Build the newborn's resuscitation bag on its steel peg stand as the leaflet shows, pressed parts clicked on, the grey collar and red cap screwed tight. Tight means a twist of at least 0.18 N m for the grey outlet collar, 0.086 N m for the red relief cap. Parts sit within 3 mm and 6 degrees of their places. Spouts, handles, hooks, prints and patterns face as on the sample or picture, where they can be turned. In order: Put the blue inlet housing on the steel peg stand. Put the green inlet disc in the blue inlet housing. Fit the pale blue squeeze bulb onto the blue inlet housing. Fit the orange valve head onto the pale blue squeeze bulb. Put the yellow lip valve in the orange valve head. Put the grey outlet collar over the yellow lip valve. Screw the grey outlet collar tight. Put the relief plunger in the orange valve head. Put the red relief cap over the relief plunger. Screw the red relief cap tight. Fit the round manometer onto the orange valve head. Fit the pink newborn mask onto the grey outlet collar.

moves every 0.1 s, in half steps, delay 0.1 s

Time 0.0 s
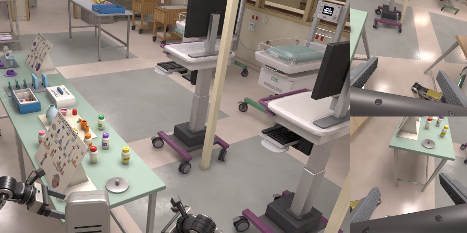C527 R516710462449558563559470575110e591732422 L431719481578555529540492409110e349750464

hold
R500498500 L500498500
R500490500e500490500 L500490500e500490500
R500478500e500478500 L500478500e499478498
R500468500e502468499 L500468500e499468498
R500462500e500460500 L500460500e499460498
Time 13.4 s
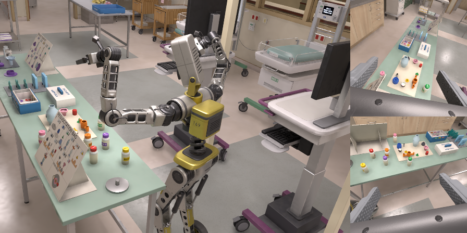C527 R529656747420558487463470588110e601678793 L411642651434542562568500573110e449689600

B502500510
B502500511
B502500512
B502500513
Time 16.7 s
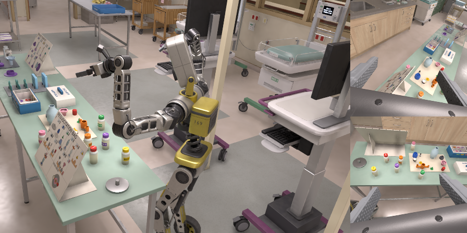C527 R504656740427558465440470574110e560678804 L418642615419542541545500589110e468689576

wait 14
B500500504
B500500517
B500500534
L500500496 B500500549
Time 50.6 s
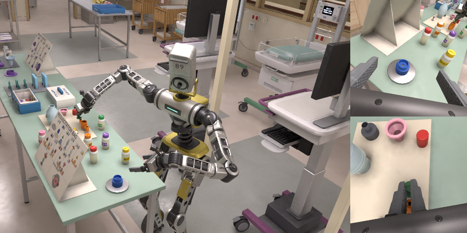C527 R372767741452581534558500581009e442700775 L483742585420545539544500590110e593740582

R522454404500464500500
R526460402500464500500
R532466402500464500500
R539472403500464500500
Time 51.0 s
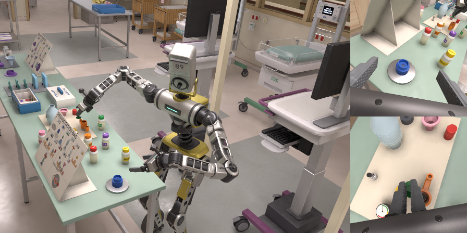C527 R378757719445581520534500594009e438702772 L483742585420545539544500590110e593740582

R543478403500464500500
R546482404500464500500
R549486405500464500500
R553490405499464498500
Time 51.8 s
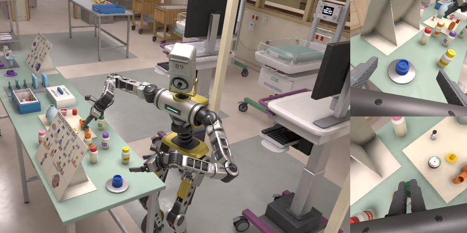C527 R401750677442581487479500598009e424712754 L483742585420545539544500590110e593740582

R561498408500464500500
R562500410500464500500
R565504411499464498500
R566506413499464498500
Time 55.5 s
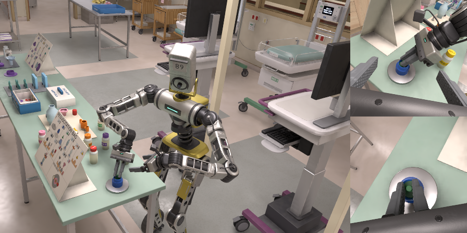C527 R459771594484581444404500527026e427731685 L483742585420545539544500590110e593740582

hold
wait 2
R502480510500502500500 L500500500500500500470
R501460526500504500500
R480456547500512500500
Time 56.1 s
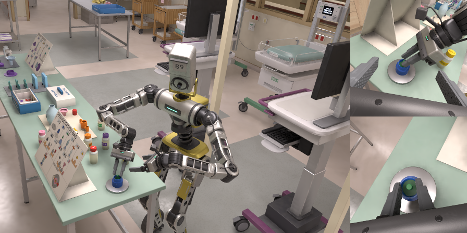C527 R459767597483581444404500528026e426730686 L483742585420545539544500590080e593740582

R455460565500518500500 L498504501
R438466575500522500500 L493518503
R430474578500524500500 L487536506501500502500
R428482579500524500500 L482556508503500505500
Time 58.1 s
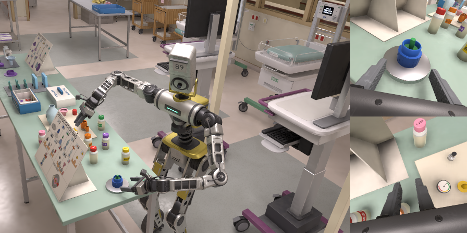C527 R381750684445580476460500592026e432706766 L471778590416536541544500590080e584759593

R427494582501522502500
R430494583501522502500
R429496581500524500500 L500500500501500502500
R427496582500524500500e506502508
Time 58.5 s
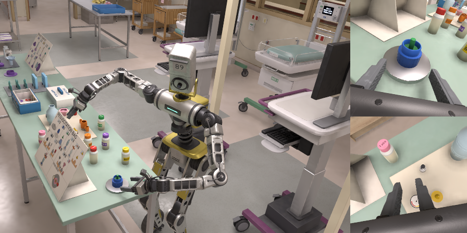C527 R365749702441579486477500597026e436703770 L471778590416536541544500590080e585759593

R427498582501522502500e504504505
R429498581501522502500e497506499
R429500581501524502500e495504494
R430498578501524502500e488504488
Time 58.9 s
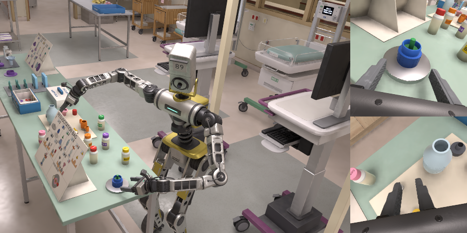C527 R347748722439579498497500600026e436704770 L471778590416536541544500590080e584759593

R434500577500522500500e484508485
R446498564500518500500
R461500544501512502500
R481500522501506502500
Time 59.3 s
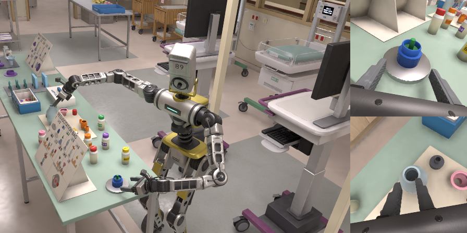C527 R337748734439579505508500600026e433706767 L471778590416536541544500590080e584759593

hold
R500500500
hold
R500500500500500500540
R500500500500500500540
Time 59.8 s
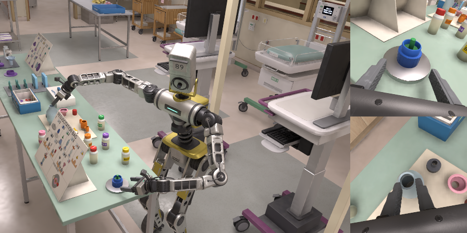C527 R336748735439579505509500600027e433706767 L471778590416536541544500590080e584759593

R500500500500500500540
R500500500500500500526
hold
hold
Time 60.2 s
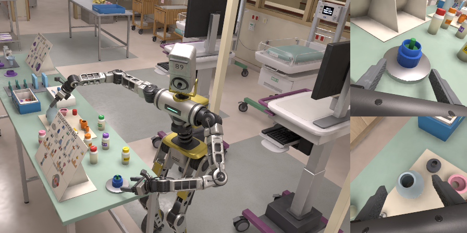C527 R336748735439579505509500600092e433706767 L471778590416536541544500590080e584759593

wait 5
R495518498 L487502506
R488538497 L473506513
R481556498 L460510518
R477564497 L457510522
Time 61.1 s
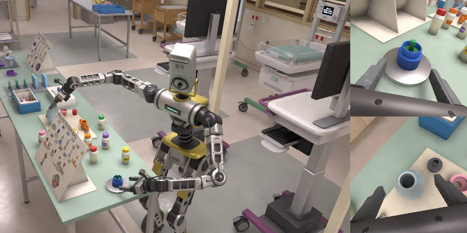C527 R334754735439579505509500600092e431707765 L467779592416535541544500590080e580760594

R478558499 L460508518
R481546502 L467508515
R486534502 L475506512
R490524502 L480504509
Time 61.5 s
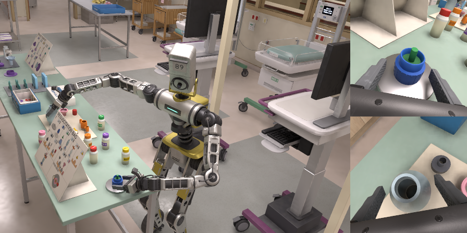C527 R329767735439579505509500600092e428710760 L458781596416536541544500590080e573761595

R496514500 L489502505
hold
L500500500
hold
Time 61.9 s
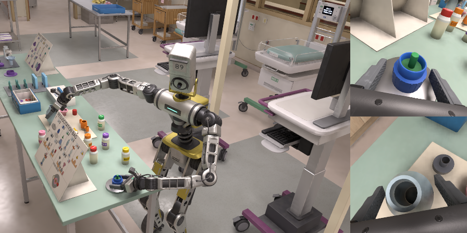C527 R329768735439579505509500600092e427711760 L456781597416536541544500590080e572762595

R500500500500500500460 L500500500500500500460
R500500500500500500460 L500500500500500500460
R500500500500500500460 L500500500500500500460
R500500500500500500490 L502500499500500500460
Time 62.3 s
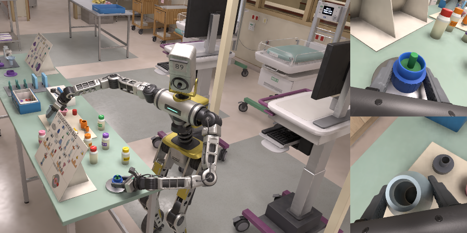C527 R329768735439579505509500600071e427711760 L456781597416536541544500590052e572762595

R500500500500500500490 L502500499500500500490
R500500500500500500490 L500500500500500500490
L499500498500500500490
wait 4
R500474500
R503448497500496500500
R519426478500484500500
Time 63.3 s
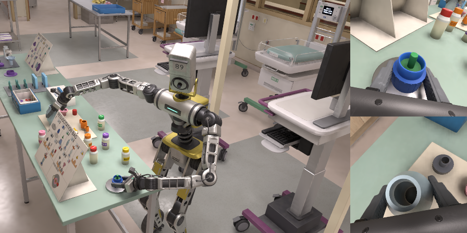C527 R329765735439579505508500600071e428710761 L456781597416536541544500590052e572762595

R538418458500474500500
R551414448500472500500
R556418444500470500500
R558422440500470500500
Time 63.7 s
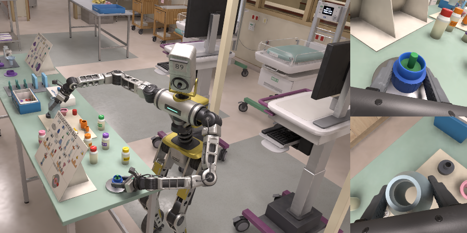C527 R338747726439579494490500599071e433705768 L456781597416536541544500590052e572762595

R559426438500470500500
R566438432499470498500
R571450425499470498500
R577464423500470500500e505502506
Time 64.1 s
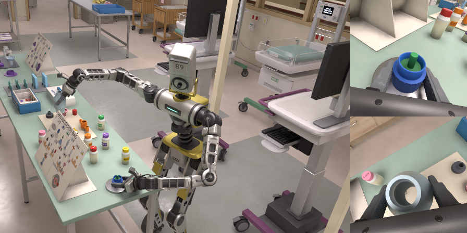C527 R352732712442579480467500595071e436703770 L456781597416536541544500590052e572762595

R580474419500468500500e501506502
R581486419499468498500
R583494418499470498500
R583500418499470498500
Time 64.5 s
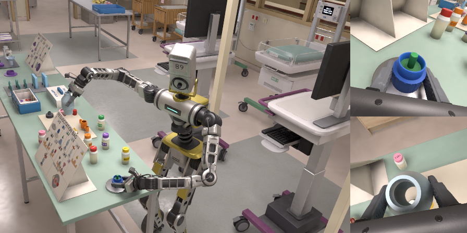C527 R372727692449579466444499583071e436704770 L456781597416536541544500590052e572762595

R583506418499470498500
R584512420500470500500
R584516420500470500500
R582518420499470498500
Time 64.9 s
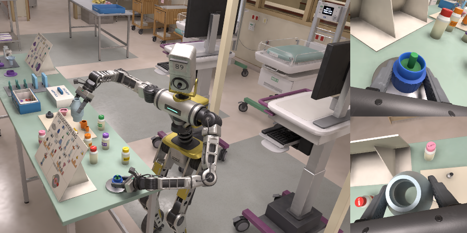C527 R391729674458579455426499568071e432705766 L456781597416536541544500590052e572762595

R583518422499470498500
R583520422500468500500
R583522422498470501500
R583522422498470501500e465514443
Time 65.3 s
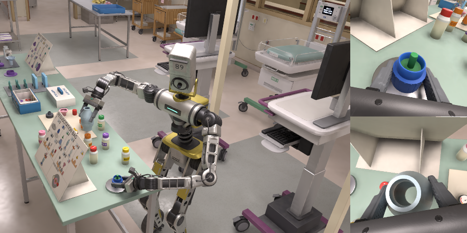C527 R407733659468579447414500551071e425709756 L456781597416536541544500590052e572762595

R582522425500470500500e467516438
R582522425500470500500e468518426
R584526424499470498500e472520420
R582524425499470498500
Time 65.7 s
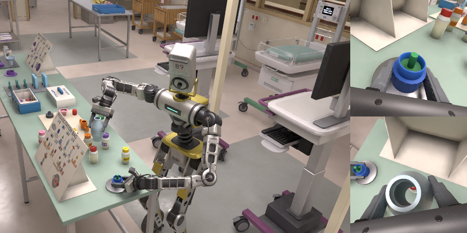C527 R428739640483579441404500528071e418713740 L456781597416536541544500590052e572762595

R582526425500470500500
R582528425500470500500
R581526428500470500500
R571524439500474500500
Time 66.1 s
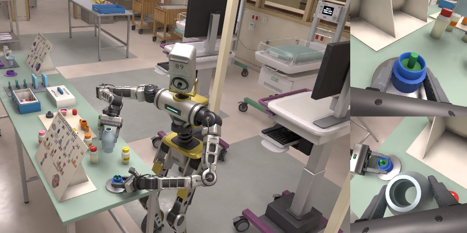C527 R445744626495579439400500508071e416719719 L456781597416536541544500590052e572761595

R558520449500480500500
R541516464499486498500e504506456
R525510478499490498500
R513504490
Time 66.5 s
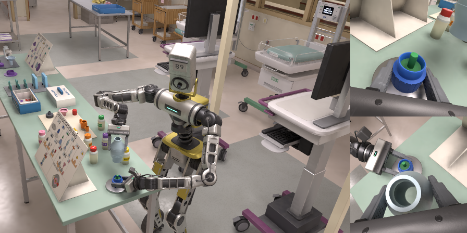C527 R456748616504579439400500494071e417721709 L456781597416536541544500590052e572762595

R507500492500498500500
R503500497
hold
hold
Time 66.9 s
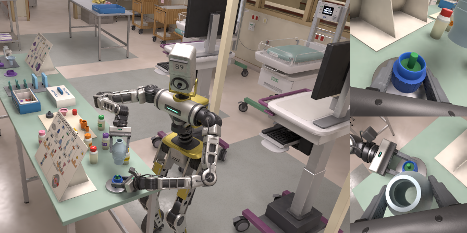C527 R458749615505579439400500492071e417722707 L456781597416536541544500590052e572762595

R500500500
R500500496
R503500477
R504500456
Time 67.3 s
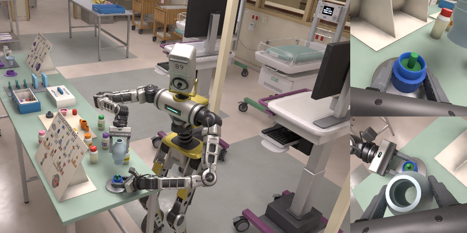C527 R458749611505579439400500492071e417722705 L456781597416536541544500590052e572762595

R505500438
R506500427
R507504424498500501500
R506510431
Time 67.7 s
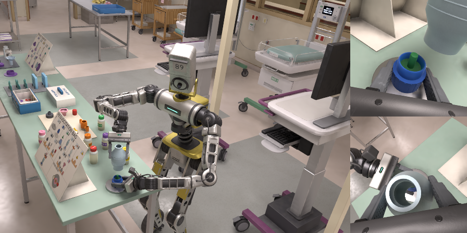C527 R459749597505579439400500492071e421722692 L456781597416536541544500590052e572762595

R502524457
R501536484
R499534498
R500528500
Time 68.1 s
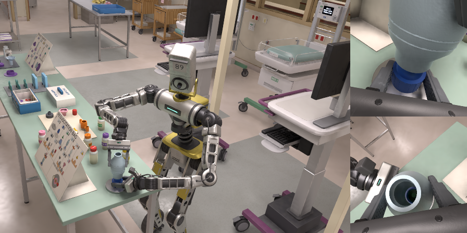C527 R460755592505579438400500492071e423725688 L456781597416536541544500590052e572762595

R500524500
R500522500
R500512500
R500504500
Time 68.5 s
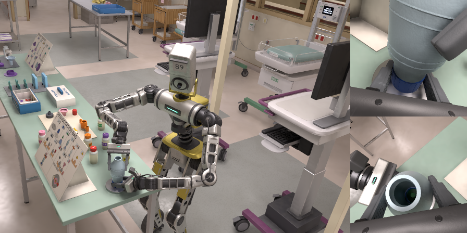C527 R460760592505579438400500492071e424727689 L456781597416536541544500590052e572762595

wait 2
R500510500
R500518500
R500526500
R500532500
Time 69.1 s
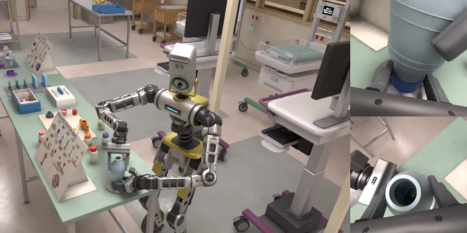C527 R460760592505578437400500492071e424728689 L456781597416536541544500590052e572762595

R500540500
R498546501
R500546500
hold
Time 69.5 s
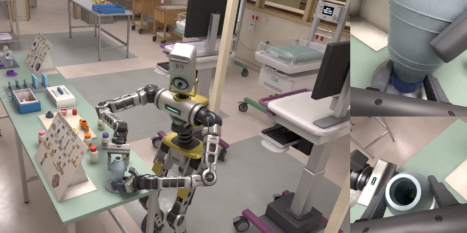C527 R459760591504577436400499492071e424729690 L456781597416536541544500590052e571762595

hold
R501532502
R501520502
R501510502
R501502502
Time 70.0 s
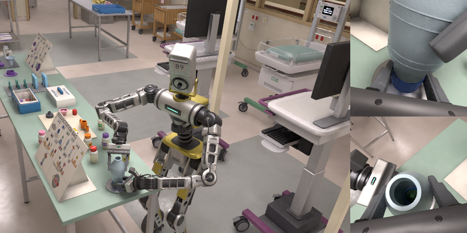C527 R459760592504578437400499492071e424728689 L456781597416536541544500590052e572762595

R500498500
R502494499
L502500499500500500500
hold
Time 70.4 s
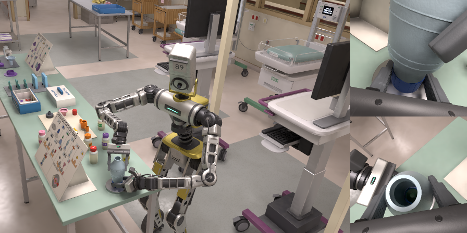C527 R459760592504579438400499492071e424728689 L456781597416536541544500590052e572762595

hold
R501496502501500497517
hold
R500498500
hold
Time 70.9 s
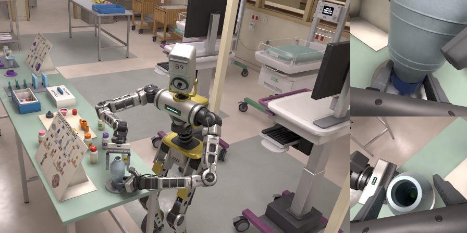C527 R460759592505579438400500492088e424727689 L457781597416536541544500590052e572762595

hold
hold
hold
R499480512 L499500498500500500540
R497460528 L499500498500500500540
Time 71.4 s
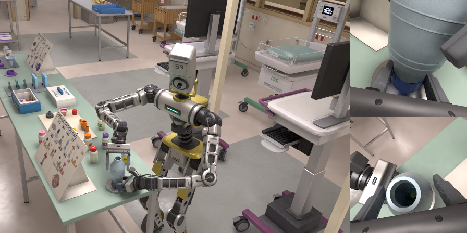C527 R459759592505579439400501492088e423727689 L457781597416536541544500590053e572762595

R492454554501502502500 L500500500500500500529
R484458580e474476563
R480466595500502500500e472476583
R478474600502504499500e475480595
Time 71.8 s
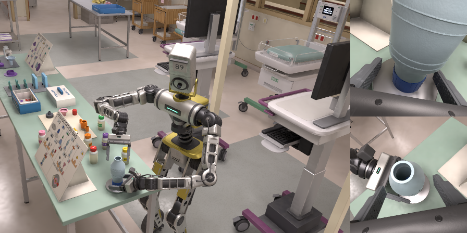C527 R457749606504579439400500493088e418722702 L457781597416536541544500590096e572762595

R472484601502504499500e485484602
R462490599502502499500e493484613 L500496500
R452496597502502499500e503482622 L501480502503500505500
R449500594502504499500e515478623 L503462501506500513500
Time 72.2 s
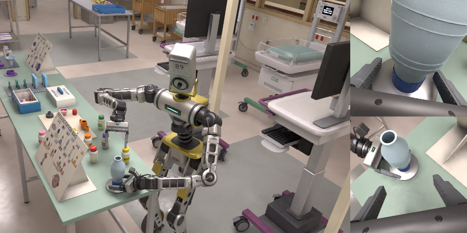C527 R450745628503579439400500496088e416718727 L456780597416535541544500590096e572762595

R445504591 L500456500508500518500
R440506589503504501500 L496456502509500520500
R437508588 L493460503511500519500
R438510586502502499500 L493464503510500517500
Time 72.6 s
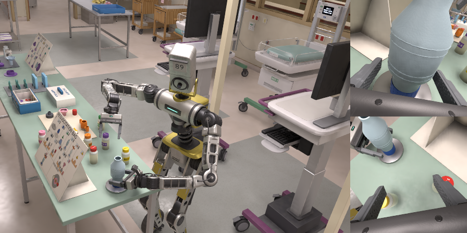C527 R437746648501580440400500499088e424711754 L456771597412521543544500590096e573764597

R435510583502504499500 L495472503507500515500
R433512584 L496482502505500511500
R435514585500504500500 L499490503
R435514585501504502500e557474553 L498494501502500504500
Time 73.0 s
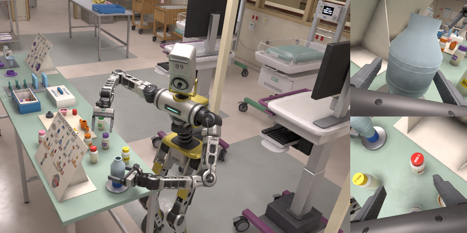C527 R422749667500580440400500501088e438702772 L455765598411510544544500590096e572766599

R438516586503502501500
R438518586502502499500 L500500500
R442520588503504501500
R444520589
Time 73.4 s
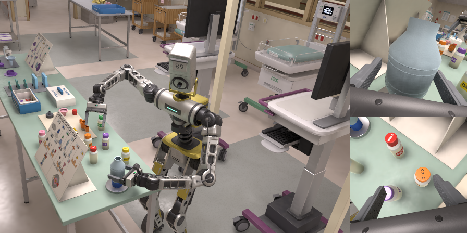C527 R407753688498581441400500504088e448698780 L455765598410509544544500590096e571765600

R447522590503502501500
R449524590502502499500
R451524591502504499500e518508511
R454524592
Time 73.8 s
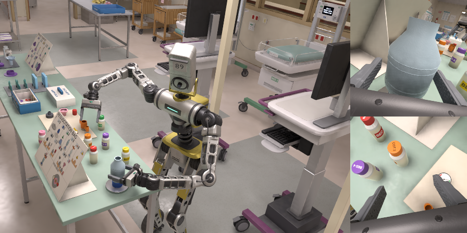C527 R397757706497581442400500506088e453698783 L455765598410509544544500590096e571766600

R457526593501502502500
R459526589501504502500
R468522574
R478516552502502499500
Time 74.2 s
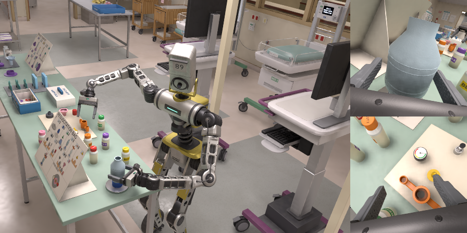C527 R387763726495581442400500509088e455700784 L455765598410509544544500590096e571766600

R490510527
R497504508
hold
hold
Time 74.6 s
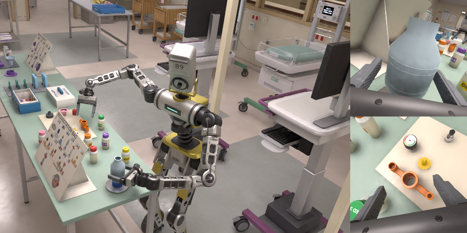C527 R385764731495582442400500509088e454700784 L455765598410509544544500590096e571766600

R499516489501500502467
R498534481
R499544478
R499542478
